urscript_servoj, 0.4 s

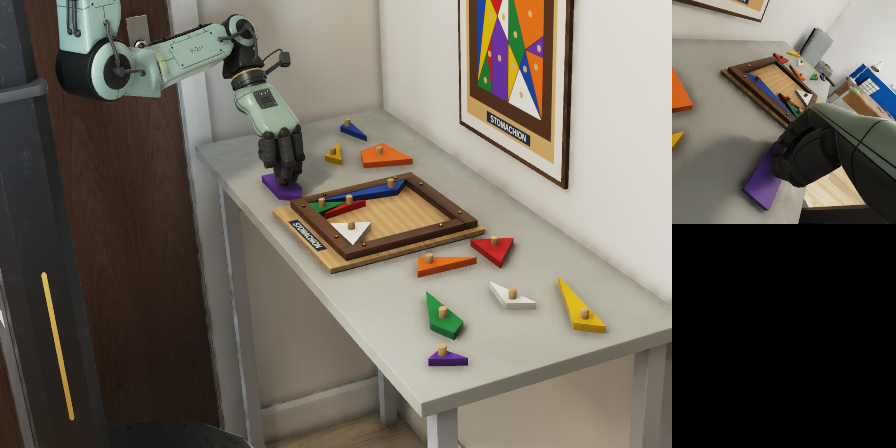R joints -27 -12 101 -34 -104 111, 365 14 38, 0 0 -100, 4 -100 0, 11, tips 20 41 149, 30 71 150, 8 71 150, -13 48 80. Torso joints 803. Base. Camera -394 -1739 834, 40 81 -43, 88 -47 -6
servoj([-0.4773, -0.2065, 1.7608, -0.5927, -1.8145, 1.9371])
rq_move(231)
set_thumb([0.020, 0.041, 0.149])
set_index([0.030, 0.071, 0.150])
set_middle([0.008, 0.071, 0.150])
set_ring([-0.013, 0.048, 0.080])
set_torso([0.803])
set_base([0.000, 0.000, 0.0000])

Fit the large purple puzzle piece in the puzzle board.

servoj([-0.4744, -0.2005, 1.7348, -0.5904, -1.7970, 1.9467])
rq_move(255)
set_thumb([0.019, 0.045, 0.149])
set_index([0.031, 0.063, 0.150])
set_middle([0.008, 0.063, 0.150])
set_ring([-0.013, 0.048, 0.079])
